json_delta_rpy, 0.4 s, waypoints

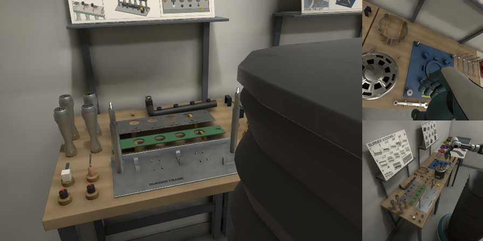R 387 -469 252, -30 17 -94, 82 -46 -34, 35, tips 15 21 124, 21 72 126, 4 72 125, -12 73 122, -28 75 109. Base. Camera -41 243 393, 84 -32 -44, -37 -93 -2

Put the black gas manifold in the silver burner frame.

{"arm": {"position": {"x": 0.2, "y": 0.1, "z": 0.0}, "thumb": {"thumb_x": 0.1, "thumb_y": 0.0, "thumb_z": 0.1}, "index": {"index_x": 0.0, "index_y": 0.2, "index_z": 0.0}, "middle": {"middle_x": 0.0, "middle_y": -0.1, "middle_z": 0.0}, "little": {"little_x": 0.2, "little_y": 0.0, "little_z": 0.1}}, "base": {"forward": 0.0, "left": 0.0, "turn_left": 12.0}}
